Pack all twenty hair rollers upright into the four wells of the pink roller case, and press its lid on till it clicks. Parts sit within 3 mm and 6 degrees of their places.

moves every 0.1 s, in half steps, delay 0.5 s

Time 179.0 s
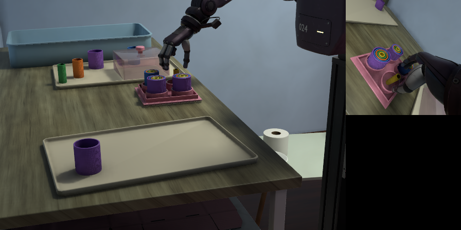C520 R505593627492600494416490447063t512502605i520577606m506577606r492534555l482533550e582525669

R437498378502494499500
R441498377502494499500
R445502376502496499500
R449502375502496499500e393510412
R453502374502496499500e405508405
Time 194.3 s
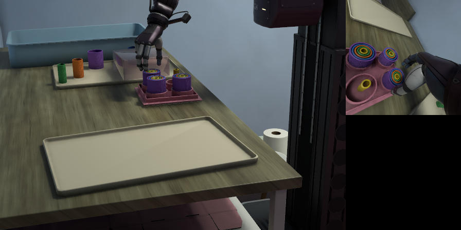C520 R487593623498600498446497416065t513501605i520577605m505578605r492534556l482533550e501542711

R391494545500538500500t500503500i500496500m500495500
R379498548499542498500i500496500m500495500
R375498550502544499500i500496500m500496500e494488492
R375498550502544499500t500499500i500500499
R375496548500544500500t500504499i500497499m500497499r500500499l500500499
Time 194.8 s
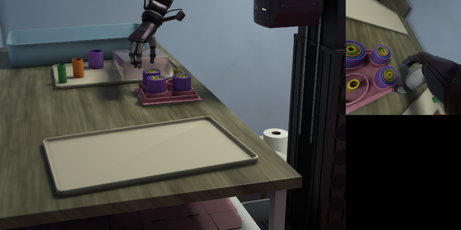C520 R477590627498600498437497423056t513506605i520574606m505574606r492534556l482533550e501540713

R377496549500542500500t500502500i500499500m500499500r499500500l500499500
R377496549503542501500t500504500i500497501m500498500l500500499
R386498545503540501500t499500500i500500501m500501500l500500501
R403500537501536502500t499500500
R429506528502526504500t500499500
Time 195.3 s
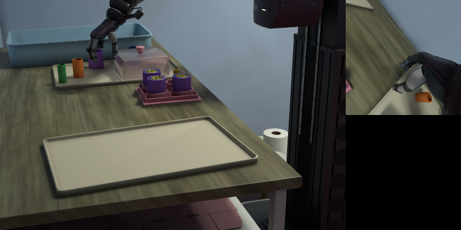C520 R444590640500600499412499453047t513509605i520569605m505568605r492534555l482533550e500539710

R455510518503516503500r501500500
R479508507i500500499l501500500
R496502500501504502500
hold
hold
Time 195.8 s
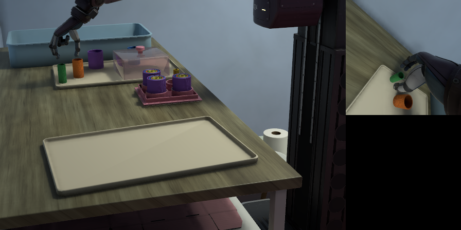C520 R417591652501600499401501483044t512511605i520567606m505568605r491534556l482533551e495540695

hold
hold
hold
R502512499t500505500i500495500m500495500
R503524501
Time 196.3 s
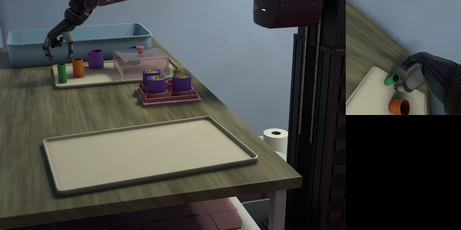C520 R414592653500600500401500487044t513511605i520567605m505568605r492534556l483533551e495540691

R503534501t500505500i500495500m500495500
R504532498t500504500i500496500m500495500e501510493
R503522497t500504500i500496500m500495500
R502510499t500504500i500496500m501495500
Rt500505500i500496500m501495500
Rt500505500i500496500m500495500
R504498498t500505500i500496500m500495500
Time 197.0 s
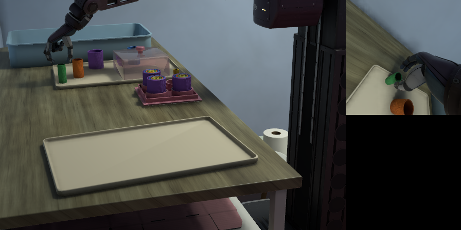C520 R414598653500600500401500487034t513516605i520562605m505562605r492534556l483533551e495543690

Rt500500499i500496500m499500500
Rt500504499i499500500m500499499
Rt500509498i499499500m500497499r500500499l500500498
R504496498500498500500r500500497
R509476496500496500500t501508498i500497499m500496499l500500498
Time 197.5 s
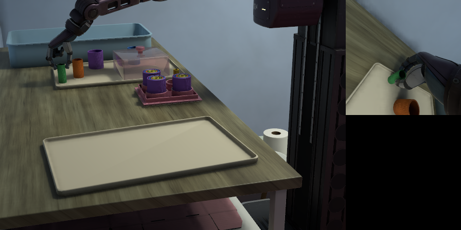C520 R414600653500600500401500487022t513521605i520556605m505555605r492534556l483533551e495544690

R521458493500490500500i500495498m500495498r500500497l500500498
R559454484500470500500l501500498
R598462473500450500500t501509498m500495498r500500498l501500498
R618468469500440500500t501510497r499500498l500500498
R624472464499438498500t501512497i499496499m500494498r499500498l500500498e527482574
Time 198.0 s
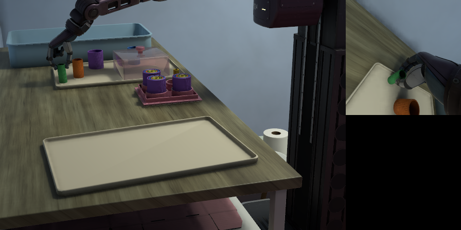C520 R414600653500600500401500487020t513523604i520557606m505555606r492534554l482533549e495544690

R624474464499436498500i499495499r500500498l500500498
R624474464501436497500r500501498l500501498
R624474464501436497500m499494498
R622474465498436496500
R624474464498436496500
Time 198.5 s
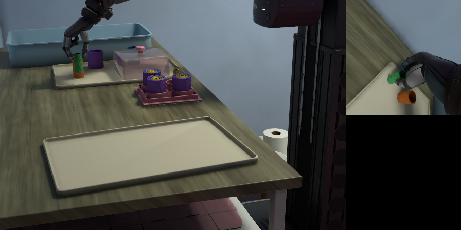C520 R435589647499600500413499452019t513523604i520556605m505554605r492534550l482533546e500538711

R624476464501436497500r500501499l500501499e504486509
R626482463501434497500
R622488465499436498500
R612494467499442498500
R597498472499450498500
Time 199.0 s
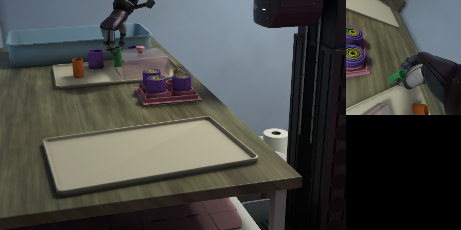C520 R467583638499600500453499412019t513524604i520556605m505554605r492534548l482534544e505536720

R573504476501462497500
R545510484501476497500
R523508492499488498500
hold
Rt500510498r500501499
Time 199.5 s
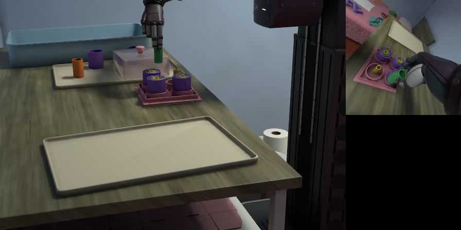C520 R498579630499600500506500400019t513524604i520556605m505554605r492535547l482535543e503535718

R501500497
hold
hold
hold
hold
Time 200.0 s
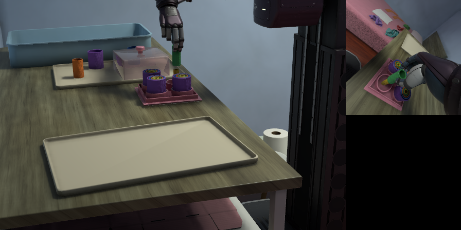C520 R506581627500600500522500402019t513524604i520556605m505554605r492535547l482535543e502536715

R502502499
R502506499498500501500
R499510498496500500500
R499512498
R499512498
R502512499
R502512499
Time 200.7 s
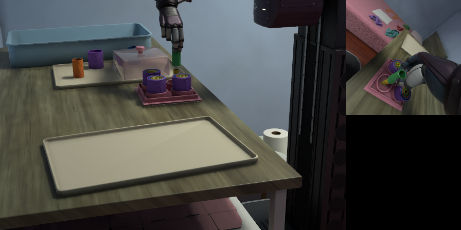C520 R506581627500600499522500402019t513523605i520555605m505554605r492536547l482535543e502537716

R502510499
R502510499t499511497
R502512499
R502512499
R501510497e500500500
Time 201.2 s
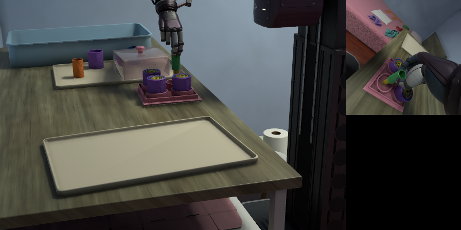C520 R505584627500600498522498402019t513523605i520555605m505554605r492536547l482535543e503539716

R501510497e500500500
R501510497e501502502
R502512499
R502512499
R502512499
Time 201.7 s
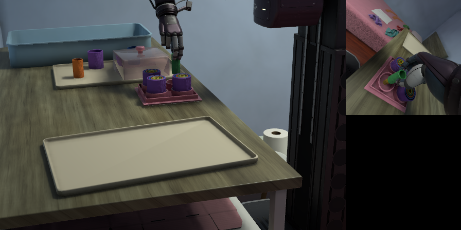C520 R505587627500600498522498402019t512523605i520555605m505554605r492536547l482535543e503540716

R502510499t502511497
R501510497
R501512497
R504512498
R504510498
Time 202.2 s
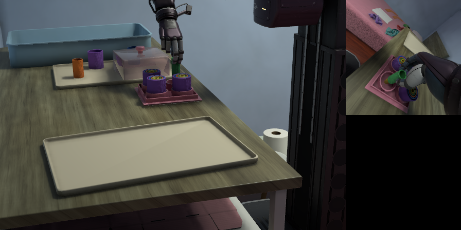C520 R505590627500600498522498402019t512523605i520555605m505554605r492536547l482535543e503541716

R502510499
R502512499
R502512499
R501510497
R501510497
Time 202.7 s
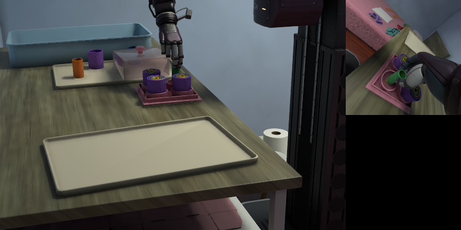C520 R505594627500600498522498402019t513523605i520555605m505554605r492536547l482535543e503543716

R502512499
R502510499
hold
hold
hold
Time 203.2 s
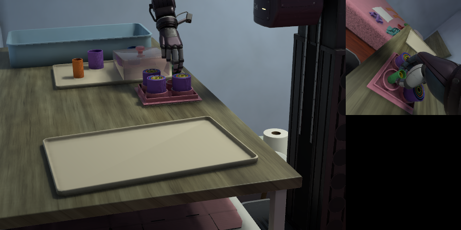C520 R505597627500600498522498402019t513523605i520555605m505554605r492536547l482535543e504545715

R502500499t500505499i500497500m500497499
R502502499t499500500i500499500m500499500
Rt500498500i500502500m500502500
Rt500496500i500505500m500504500
Rt500492500i500509500m500510500r500499501l500500501
R501500497i500507500r500498505l500498504
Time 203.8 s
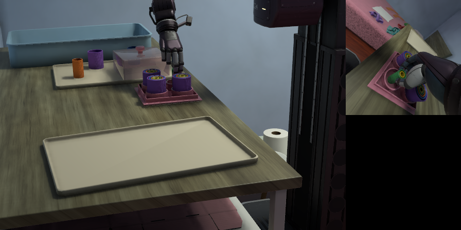C520 R505598627500600498522498402019t513523605i520555605m505554605r492536547l482535543e504546715

Rt500496500i500503500r500499504l500499503
Rm500501500r500499503l501498503
Rr500499504l501499504
hold
R502496499t500495500i500505500m501505500r500500503
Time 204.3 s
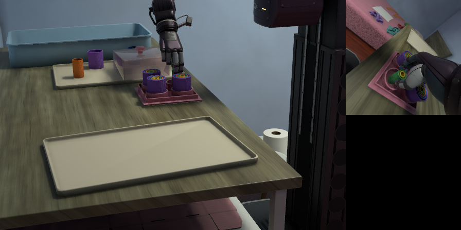C520 R505599627500600498522498402029t513518605i520561605m505559605r492536547l482535543e504546715

R502476499t500492500i500508500m501508500
R495456502500504500500r500500501
R464452516500516500500
R430460534500530500500
R405476547500542500500
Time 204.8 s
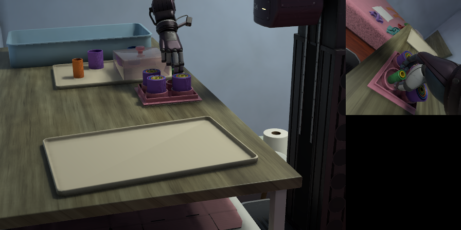C520 R505599627500600498522498402038t512514605i520564605m505564605r492533554l482532549e504546715

R395490554502548499500e519484533
R389498555502548499500e513482523
R387498555502548499500e509488516
R390498554503548501500
R391500556503550501500
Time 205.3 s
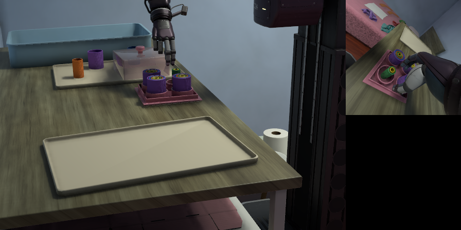C520 R495589632500600497506497400053t512507605i520572605m506572605r492533555l482532550e506540722

R389500555501550502500
R389502555501550502500
R389504555503550501500
R390504554503548501500
R401504549503544501500
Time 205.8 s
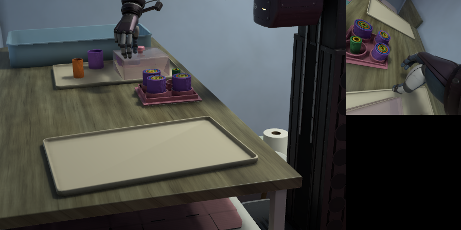C520 R468588646501600498467499406053t512506605i520572605m506572605r492533555l482532550e508538725

R417508540503536503500e482498464
R440510527502526504500
R464514516502516504500
R485510507501508502500
hold
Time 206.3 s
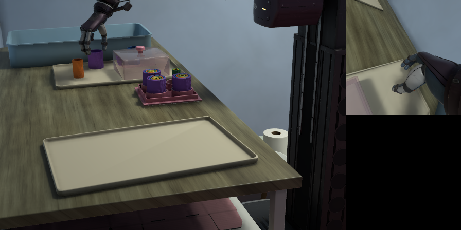C520 R439589661501600499429500429053t512506605i520572605m506572605r492533555l482532550e505538720

hold
hold
hold
hold
hold
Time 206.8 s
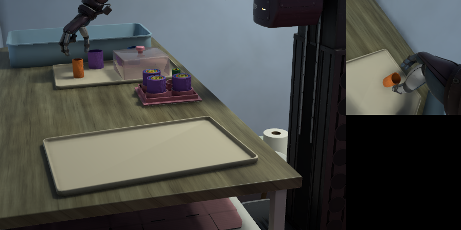C520 R424592668500600499416500446053t512506605i520572605m506572605r492533555l482532550e501539713

hold
R502512499t500504500i500495500m500495500
R502526499
R502534499t500504500i500495500m500495500
R504534498t500504500i500495500m500495500
R504522498t500504500i500495500m500495500
R502510499t500504500i500495500m500494500
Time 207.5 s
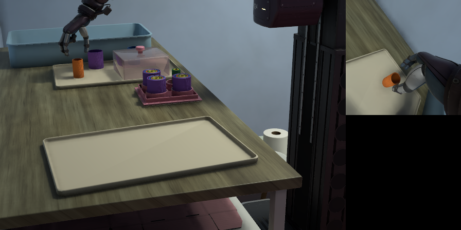C520 R424592668500600500416500446053t512507605i520571605m506572605r492533555l482532550e501539713

R502502499t500504500i500495500m500494500
Rt500505500i500495500m500494500
Rt500505500i500495500m500494500
Rt500500499i500494500m500499500
Rt500505499i499498500m500497499
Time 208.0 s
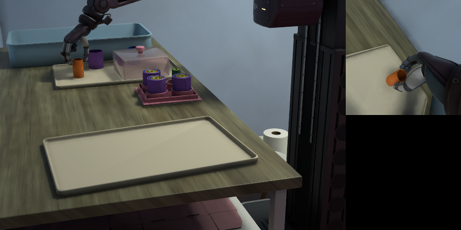C520 R424600668500600500416500446036t513513605i520562605m506562606r492533555l482532550e501543712

Rt501511498i499497499m499496498r500501498l500501499
Rt501512498r500500497l500500498
hold
Rt500509499i499496499r500500498l501500498
R504496498m500495498r500500498l501501498
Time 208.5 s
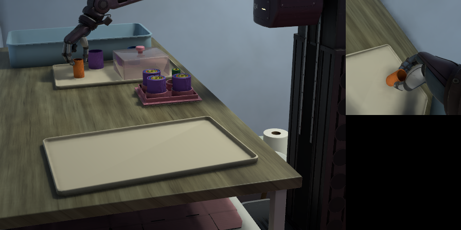C520 R424600668500600500416500446031t512514605i520557606m506558606r492533555l482532550e501543712

Rr500500498
Rr500500498l500500498
R502498499
Rr499501498l500500498
R505486498
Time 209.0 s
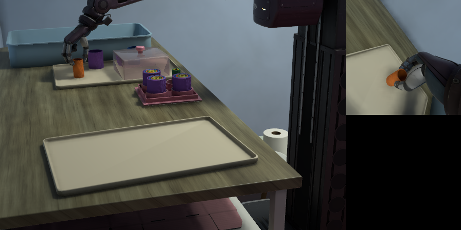C520 R424600668500600500416500446029t513516605i520558606m505558605r492534552l483533547e501543712

R511466495502498499500
R532450483502486499500
R567446463500472500500
R593446454500462500500t500510498r500501499l500501500e521470546
R604448449500456500500t500511498i500495499
R607452445499454498500t500512497i500494498m501495498l500501499
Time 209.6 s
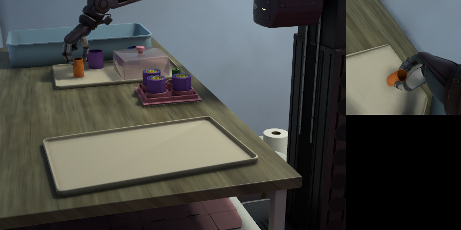C520 R425599668500600500416500446029t513516605i520558606m505558605r492534549l482533544e502543712

R610458442499452498500t500512497m500494498r500501499
R612470441499452498500m500494498l500501499
R612484443499452498500t501512498
R614494442501450497500
R615498439501450497500e495500494
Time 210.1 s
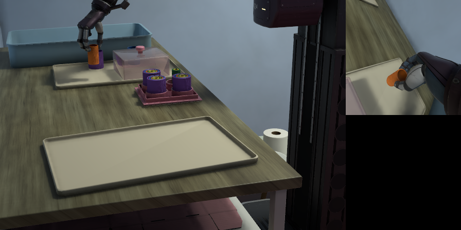C520 R444584658499600500435500424029t512517605i520558606m505558605r492535548l482534544e507535723

R613498440499450498500e489494485
R615498439499450498500
R609500444499454498500
R596500450499458498500
R574504460499468498500
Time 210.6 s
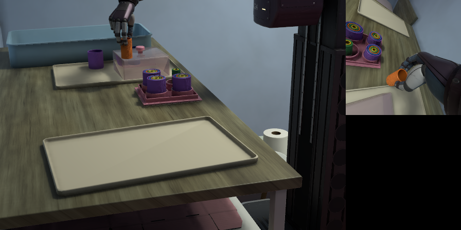C520 R473579643499600501473500404029t512517604i521557605m505558605r492536547l482535543e508535724

R553510472499478498500
R530510484500488500500
R513506494500494500500
hold
hold
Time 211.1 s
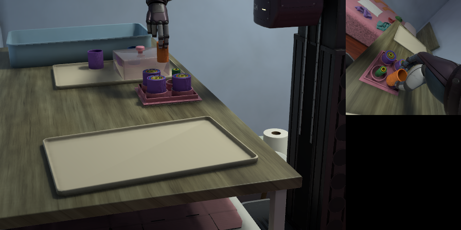C520 R498579631499600500511500401029t512517604i521557605m505558605r492536547l482535543e504535719

hold
hold
hold
R501500497
hold
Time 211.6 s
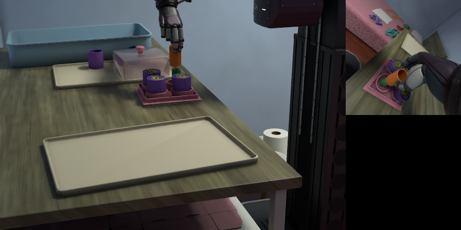C520 R505581627500600500522500402029t512517604i521557605m505558605r492536547l482535543e502536715

hold
Rt502512498i498494499
hold
Rt502509499i499496499m500496499
hold
hold
Rt500509499
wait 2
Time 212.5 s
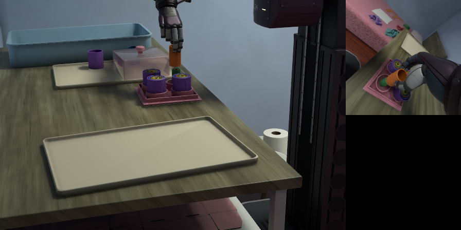C520 R505581627500600500522500402029t513516604i520558605m505558605r492536547l482535543e502536715

R502502499
R504506498
R504510500499500498500
R504512500
R504512500
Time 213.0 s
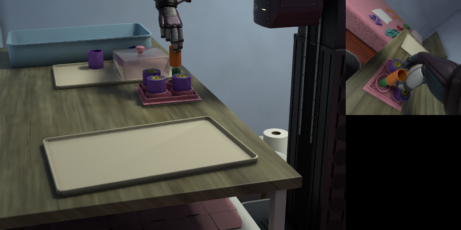C520 R505581627500600500522500402029t513516605i520558605m505558605r492536547l482535543e502536715

R504512498
R501510497
R501510497
R502512499
R502512499
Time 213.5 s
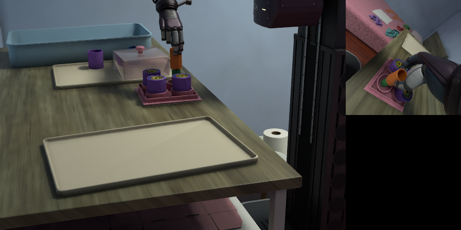C520 R506583627501600499522499402029t513516605i520558605m505558605r492536547l482535543e502538715

R502510499
R501510497t499509498
R501512497
R501512497
R502512499
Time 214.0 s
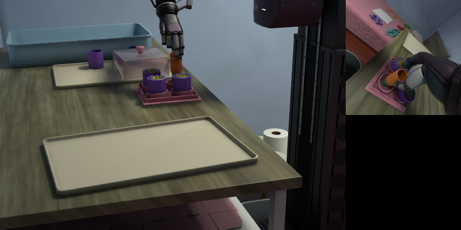C520 R506587627501600499522499402029t513516605i520558605m505558605r492536547l482535543e502540715

R502512499
R502510499
R501510497
R501510497
R502512499
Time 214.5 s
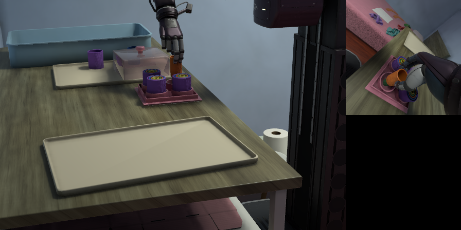C520 R506589627501600499522499402029t512516604i520558605m505558605r492536547l482535543e502541715

R502512499
R502510499
R502510499
R502512499
R501512497
